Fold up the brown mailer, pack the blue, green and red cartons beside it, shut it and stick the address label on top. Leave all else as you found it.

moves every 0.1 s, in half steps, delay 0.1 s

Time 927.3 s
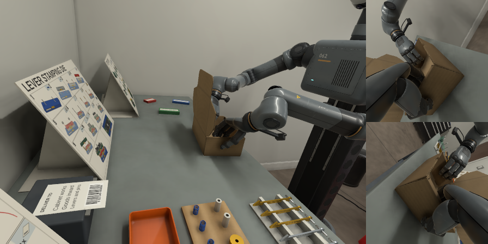C522 R538582455455589493514499401004t517539621i525559622m506559624r486561620e610533549 L548579400454589504514512402015t514467620i525435624m506437623r486437621e657537371

L494518500513502499500
L494518500513502501500
L494518500511500500500
L496518500507500498500t506479493m500506498r500505498
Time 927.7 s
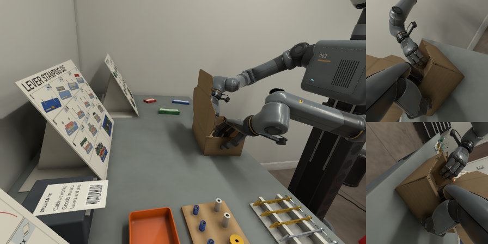C522 R538582454455589493514499401004t517539621i525559622m506559624r486561620e610533549 L548579400453587512513520403014t514466620i525435624m506435624r486436621e657538371

hold
L493516502503500497500
hold
hold
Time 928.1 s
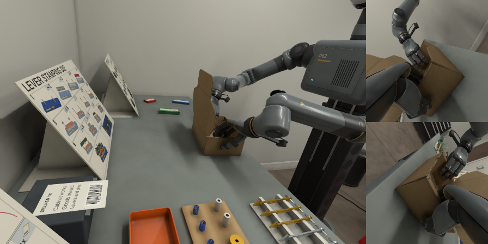C522 R538582455455589493514499401004t517539621i525559622m506559624r486561620e610533549 L548579400453587514513522403014t514465620i525435624m506435624r486437621e657538371

hold
L495516502503500499500
L495516502506500500500
L495516502509500499500
L495516502510500497500
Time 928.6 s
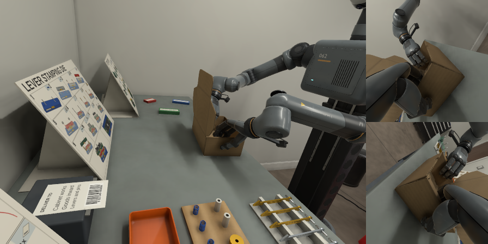C522 R538582454455589493514499401004t517539621i525559622m506559624r486561620e610533549 L548579400452587515513524404014t514465620i525435624m506435624r486436621e657538372

L495514502507500498500
Li499514495m500507497r500504499
L494514504
hold
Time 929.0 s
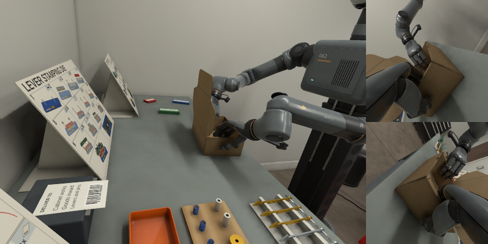C522 R538582454455589493514499401004t517539621i525559622m506559624r486561620e610533549 L548579399452586518513527405013t514465620i525435624m506435624r486436621e657538372

hold
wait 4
L494512504
hold
hold
